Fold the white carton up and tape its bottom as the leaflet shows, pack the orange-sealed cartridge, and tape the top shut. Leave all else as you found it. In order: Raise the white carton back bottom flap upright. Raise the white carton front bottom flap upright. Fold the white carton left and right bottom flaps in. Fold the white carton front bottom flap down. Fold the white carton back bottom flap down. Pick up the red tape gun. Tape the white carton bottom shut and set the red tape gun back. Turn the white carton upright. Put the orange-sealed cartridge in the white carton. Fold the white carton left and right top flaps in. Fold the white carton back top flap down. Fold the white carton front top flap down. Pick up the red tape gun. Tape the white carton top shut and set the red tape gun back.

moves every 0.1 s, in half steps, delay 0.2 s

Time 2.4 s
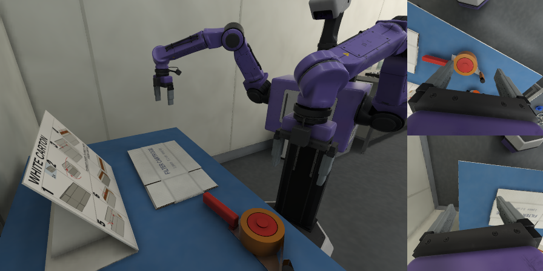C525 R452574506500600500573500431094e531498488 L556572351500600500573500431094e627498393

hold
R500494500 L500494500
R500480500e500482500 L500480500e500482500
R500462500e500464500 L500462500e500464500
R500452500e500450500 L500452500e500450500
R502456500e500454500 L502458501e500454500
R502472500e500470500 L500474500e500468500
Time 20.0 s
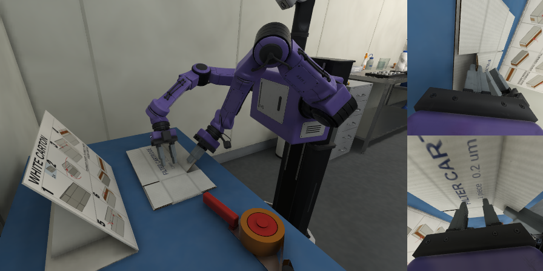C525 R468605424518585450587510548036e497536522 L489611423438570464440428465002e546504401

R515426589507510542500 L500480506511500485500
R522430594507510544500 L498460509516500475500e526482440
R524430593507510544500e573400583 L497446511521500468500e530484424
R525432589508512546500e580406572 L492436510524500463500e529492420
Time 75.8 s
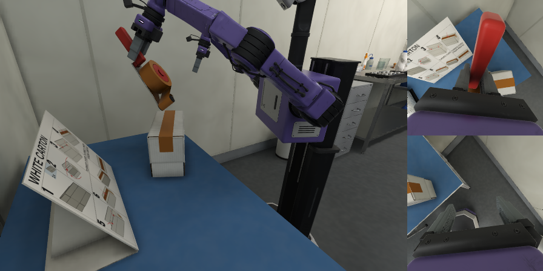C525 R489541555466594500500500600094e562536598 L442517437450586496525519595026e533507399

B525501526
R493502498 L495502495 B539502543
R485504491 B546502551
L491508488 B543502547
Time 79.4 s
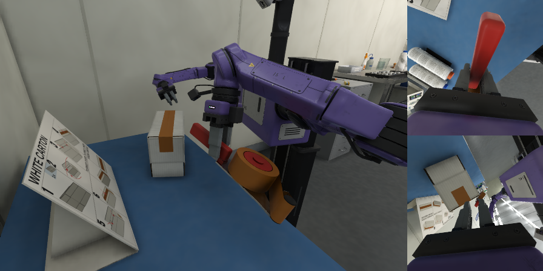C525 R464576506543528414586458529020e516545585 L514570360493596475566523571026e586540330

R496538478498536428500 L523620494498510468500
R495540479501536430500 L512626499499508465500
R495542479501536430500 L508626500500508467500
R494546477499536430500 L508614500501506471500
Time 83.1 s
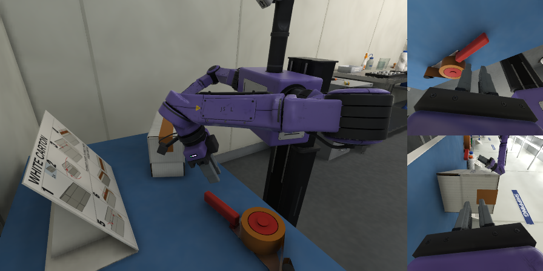C525 R462593497509500400521402502020e520550587 L508586370545588516498484599020e563528334

L472476530505424470500
L470476528504426468500
L470476528503428464500
L468478529504428460500
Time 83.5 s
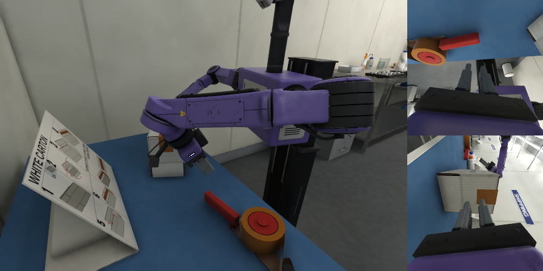C525 R462593497509500400521402502020e520551587 L504582374548580537456485589020e559525336

L468480529504430458500
L468488529505432455500
L470496526507434453500
L470506526506436449500
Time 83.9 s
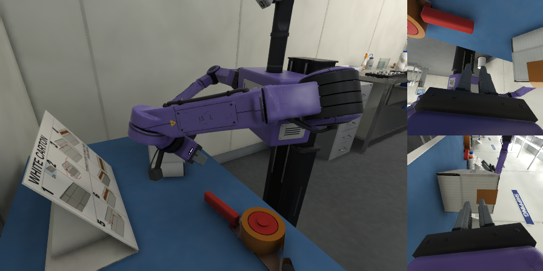C525 R462593497509500400521402502020e520551587 L498579379546566559421500561020e554523339

L469512524507438447500
L467516525509440446500
L467518525510442444500
L467516523512444441500
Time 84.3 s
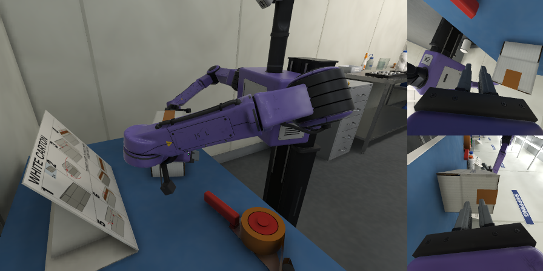C525 R462593497509500400521402502020e520551587 L492580384538550578408526528020e551525340

L469516522513446439500
L468516521515448438500
L466516521517450438500
L466516521519454435500
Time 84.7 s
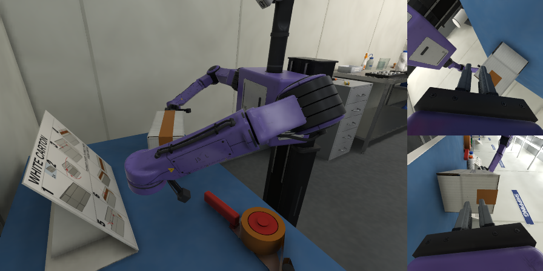C525 R462593497509500400521402502020e520551587 L487583388524532592419558501020e548528340

L466516521521456435500
L464516522525460436500
L462520520525462438500
L458526521523468445500
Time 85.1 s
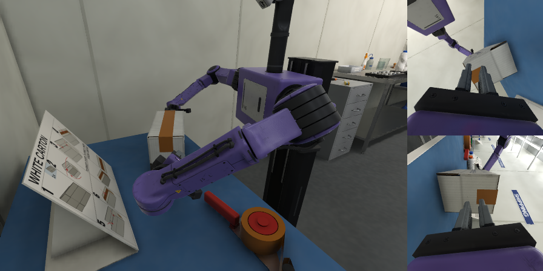C525 R462593497509500400521402502020e520551587 L480586392507513599449586492020e547533339

L455532524518474456500
L457530525512482472500
L466526521507490486500
L481516513
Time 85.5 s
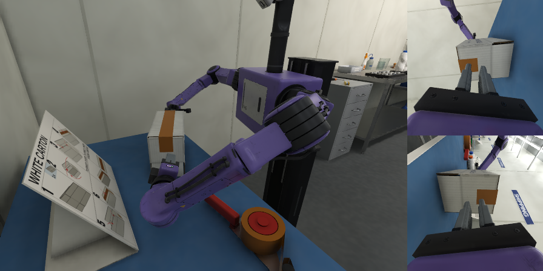C525 R462593497509500400521402502020e520551587 L473591396493501600477597497020e543538341

hold
hold
hold
R501504487 L499502511500498500500
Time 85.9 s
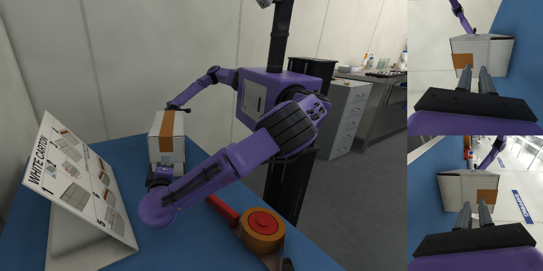C525 R462593497509500400521402502020e520551587 L470593398491500600479598498020e540540342

R501508471 L500508525
R504514450500498500500 L501516543500498500500
R505518437500496500500e457500476 L501520553500496500500
R505516439e461502475 L501516551
R504512450e468502479 L501510543
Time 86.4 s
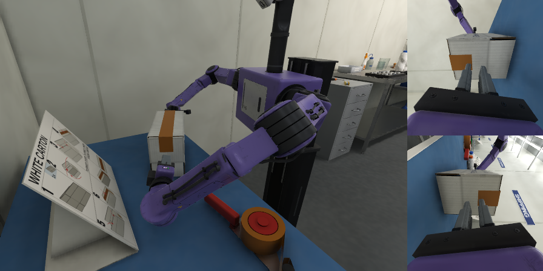C525 R462595491510500400521402502020e515550584 L470595403490500599479598498020e539540343

R502504467e480500487 L499504529
R503502479500500500500e487502491 L499502519
R501502489
hold
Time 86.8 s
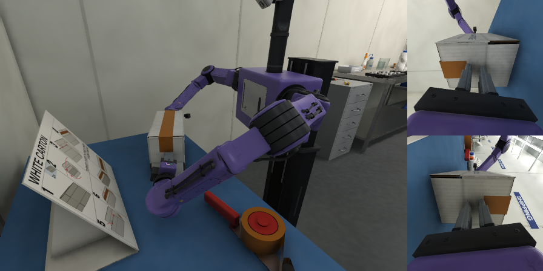C525 R463597483511500401521402502020e511550582 L470597410489500599479598497020e537540344

hold
R502492493502498491500 L499490504500500492500
R502480493503498479500 L499480504501500479500
R503466495506498451500 L500464506506500451500
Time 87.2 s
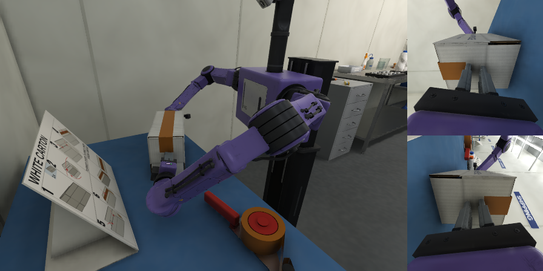C525 R463597482510500401520402502019e511550582 L470597410489500599480598497020e537540344

R503456495509498423500 L501456506509500423500
R503458495511498398500 L501460506511500398500
R503468495512498385500 L500468506512500385500
R503480495512500379500 L500480506514500379500
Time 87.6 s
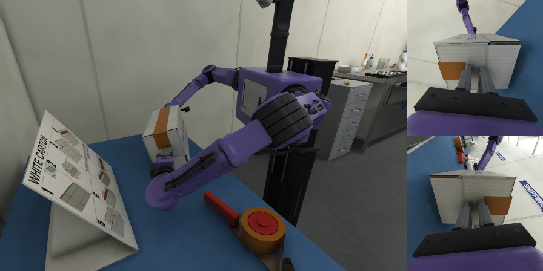C525 R463590482511501401480402497020e513548583 L470590410489500599520598502020e539535344

R503488495514500377500 L500488506514498377500
R505494495513498375500 L500496506513500375500
R505496495513498375500 L499498504514500377500e487484516
R503500495512498377500 L499500504514500377500
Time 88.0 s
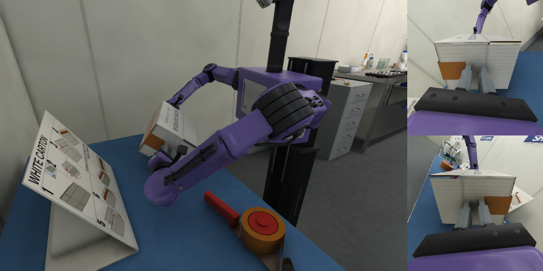C525 R462588482510501401419441491020e514546583 L470588410489500599580559509020e538532345

R502502493512498377500 L499504504514498377500
R503504495514498377500 L500506506514498377500
R503506495514498377500 L501510506514500377500
R503510495514500377500e485490489 L500512506514500377500e483498515
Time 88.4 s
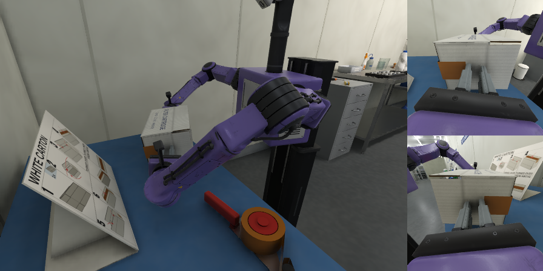C525 R463589482511501401401513489020e512544582 L470588410489500599599487511020e536530347

R503516495512500377500e482490486 L499518504514500377500e482498517
R503524495512500377500e477490481 L499526504514500377500e480502518
R501532496512500384500e469492477 L501534506513500383500
R501538496509498407500 L501540506509500407500
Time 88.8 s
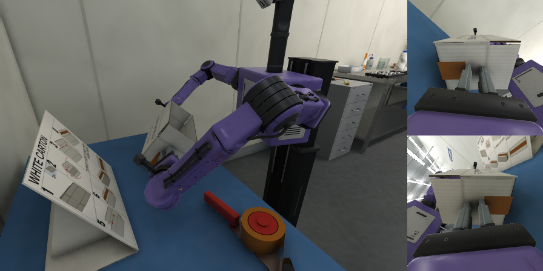C525 R463592482511500401444582494020e509542580 L470592410488499599556418506020e534530350

R501540496508500434500 L501540506506500434500
R501532496503500464500 L500532506503500464500
R501522496502500483500 L500522506
L500512506
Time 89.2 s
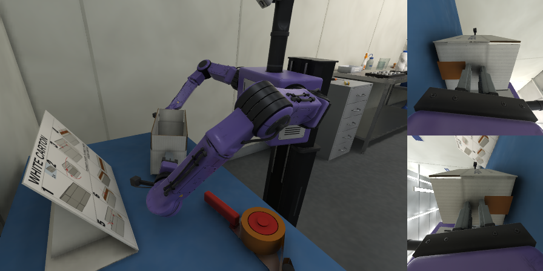C525 R463598482512500401477597497020e505542577 L470598410488500599523403503020e531534351

R503504495
hold
hold
R501500504 L503500495500502500500
R500496516500500502500 L504496483
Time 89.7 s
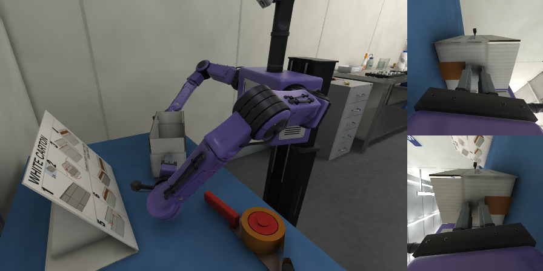C525 R463599482512500401480598497019e504542576 L470599410488500599521402502020e530535351

R497490536499500504500 L505490462499502504500
R495482553501500510500 L507482445497500511540
R496476557502498524500 L509472440490502527540
R496470550505494544540 L508464444483504546540
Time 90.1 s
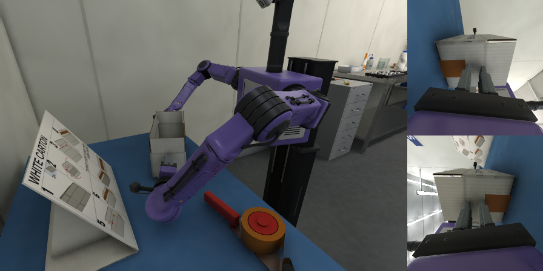C525 R462598489512500401476597498020e507542579 L471597403489500599525403503044e532535349

R497464538508490570540 L506454457471508571535
R499460527511488590540 L499446471463514588500e526430506
R501456518514482602540 L491440480452522595500
R502454514517474605540 L481436484443530593500
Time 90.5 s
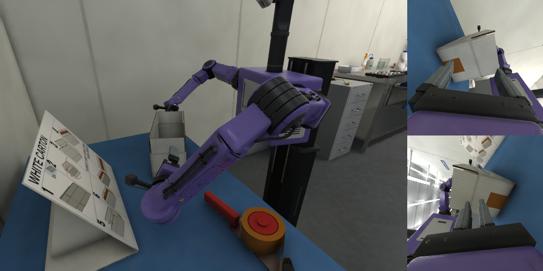C525 R462592495515509401444583500020e516543584 L472591396490511599557420515094e538527347

R502454510520462602540 L469434485433536587500
R502454508525452597534 L463436483428538582500
R504454507530444592500 L469446469431540571500
R504452507533438589500 L483460449439540559500
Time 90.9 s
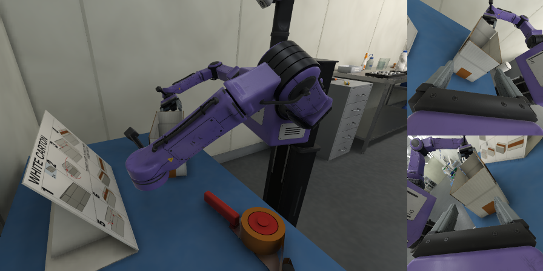C525 R462584497521532408407534490094e521543587 L467579393495544590593470520094e541511354

R504454507532434585500 L508480417449540544500
R504456507527428580500e475446475 L529498394460540531500
R507460504518418570500 L545510377466540521500
R511462503511410559500 L549516370469540514500
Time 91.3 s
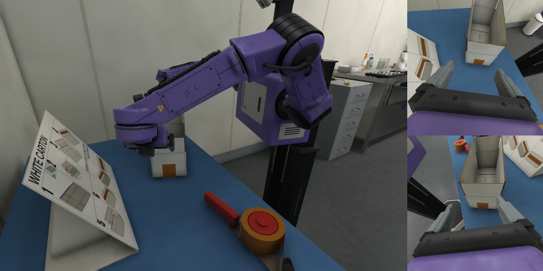C525 R463576499529561427412488455094e517533583 L467574381497570572600504500094e544503359

R514466505504402548500 L551516369470538514500
R516468504503396543500 L553518367470538512500
R516470506502392541500 L555518366470538514500
R514468505502392539500e464462449 L553518367470540512500
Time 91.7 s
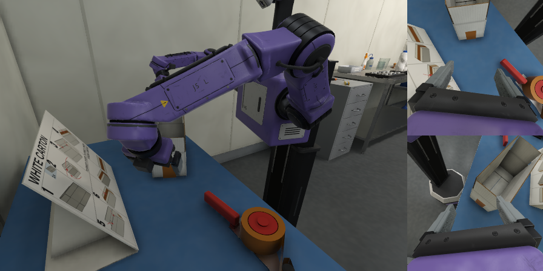C525 R465570500542576451458468415094e510523575 L476577358504582557596512475094e547504355

R512470505495394536500 L553518367470540514500
R509474504489394532500 L551518367470538512500
R509480502479394524500 L551518367470538514500
R510484499473392515500e477500475 L550516365470538514500
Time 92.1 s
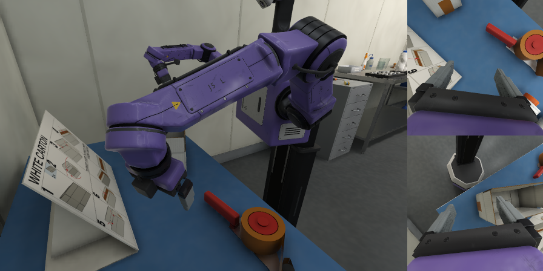C525 R467565500546586479527464411094e505517568 L485580335508591540586514451094e550505352

R512486499469392508500e476508479 L550516365470538514500
R512488497466392505500e477512481 L548516366469538514500
R510490499466396503500e479510483 L548516366469538514500
R508490498468404502500e482510486 L547516368470538514500
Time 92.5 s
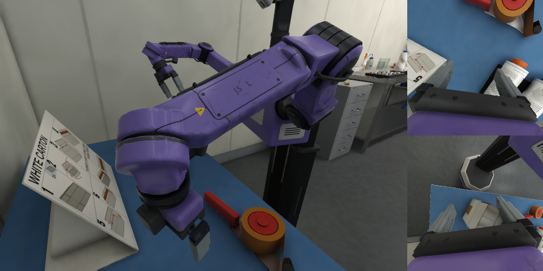C525 R469562500548588495577455454094e501518564 L493582311507598521571510430094e555508347

R506492499476424502500e487508489 L542514382474534511500
R504494499484446502500 L535512402478528510500
R502498500492470500500 L522508434483518506500
L511504464491510504500
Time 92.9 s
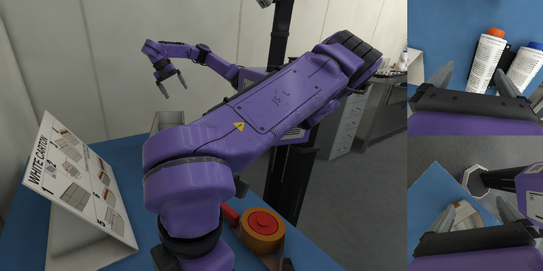C525 R470561500547588504588453505094e498520562 L501585290502600504554502416094e560512342

R500500502 L505502486
hold
hold
hold
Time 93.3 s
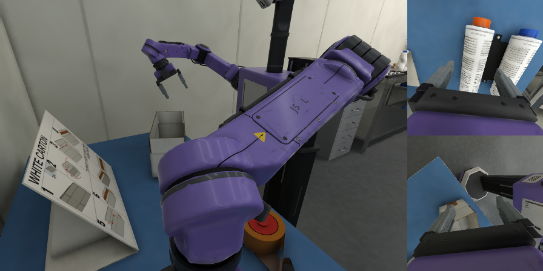C525 R470560500547588505588453510094e498520561 L502585285500600500550500413094e562513341

L493516496
L485532491
L477558483
L474576480
L480584485
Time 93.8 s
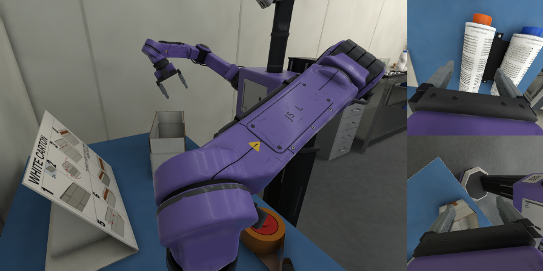C525 R470560500547588505588453510094e498519561 L500590284501600500550500413094e558516341

L487580491
L495572497
L498564499
L500550500
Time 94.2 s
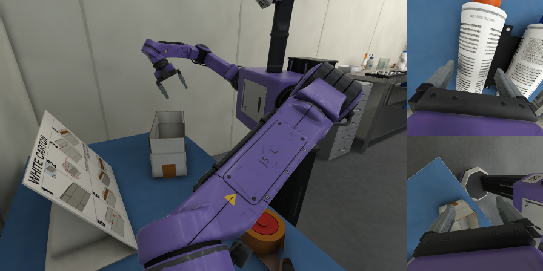C525 R470560500547588505588453510094e498520561 L497604281501600500550500413094e553524339

L500534500
L500518500
hold
hold
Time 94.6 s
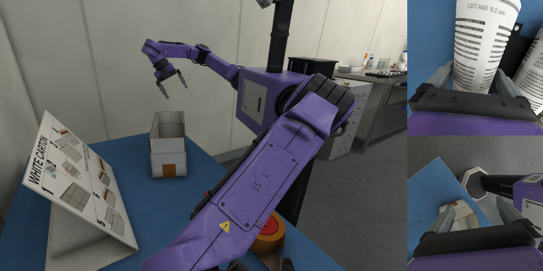C525 R470560500547588505588453510094e498519561 L497611281501600500550500413094e551527339

L500500500498500500460
L500500500498500500460
L500500500500500500460
L500500500500500500490
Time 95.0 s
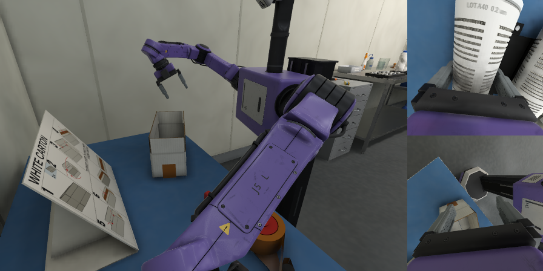C525 R470560500547588505588453510094e498519561 L497611281500600499550499413082e551527339

L500500500500500500490
L500500500500500500490
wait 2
L500488500
L500476500
L500450502
L501430504500502500500
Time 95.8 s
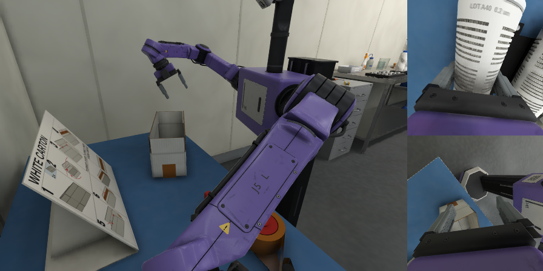C525 R470560500547588505588453510094e498520561 L497611281500600500550499413082e552527339

L502408514500510500500
L502400524500518500500
L505394542500532500500e546438511
L507392558500542500500
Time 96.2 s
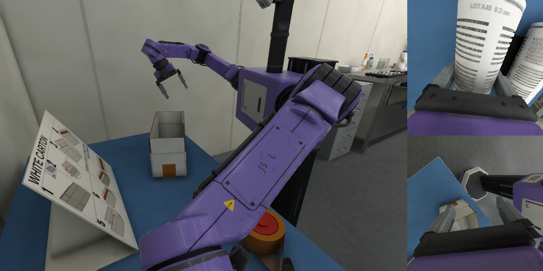C525 R470560500547588505588453510094e498519561 L497599282500600500547500412082e555519340

L506396571500548500500
L500406582500550500500
L489428596502548500500
L478450607502546500500
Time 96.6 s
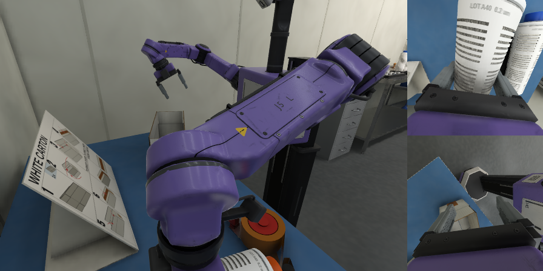C525 R470560500547588505588453510094e498519561 L498581292500600499524499403082e565508343

L468470616501542498500e516468523
L463480621500540500500
L460486626500538500500
L460488628500538500500
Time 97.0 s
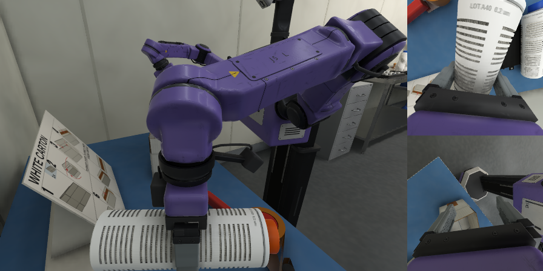C525 R470560500547588505588453510094e498519561 L493573313500600499494499400082e568501348

L460488628500538500500
L460488628502540500500e481482523
L458488626502540500500e477486522
L460490626502538500500
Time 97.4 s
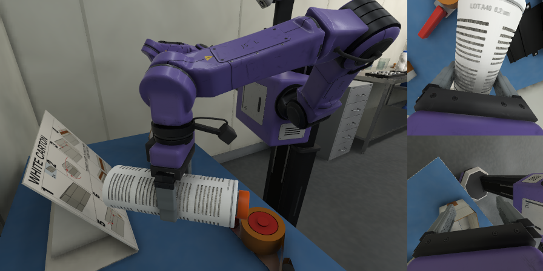C525 R470560500547588505588453510094e498519561 L487571332500600499474499403082e566497353

L460490626500538502500
L460488628500538502500
L460488628500538502500
L460488628502538500500
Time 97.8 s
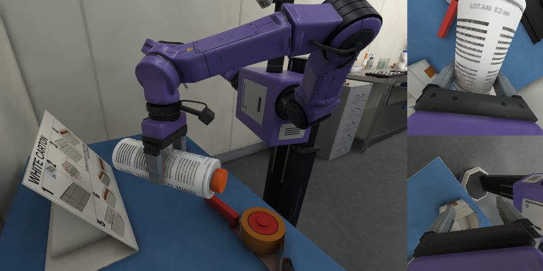C525 R470560500547588505588453510094e498519561 L480570354500600499452499412082e561494358

L460490626502538500500e452496537
L458488626502538500500e448500538
L460488626500540502500
L460488626500540502500
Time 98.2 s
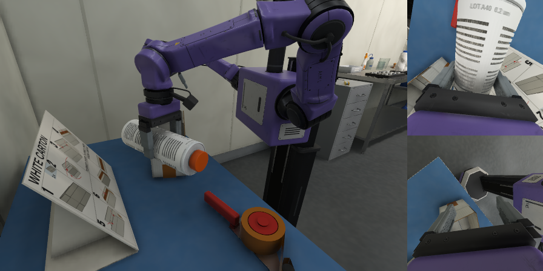C525 R470561500547588505588453510094e498519561 L472568379500600499431500427082e552493365

L460490628500538502500
L460488626502538500500
L460488626502538500500
L460488626502538501500
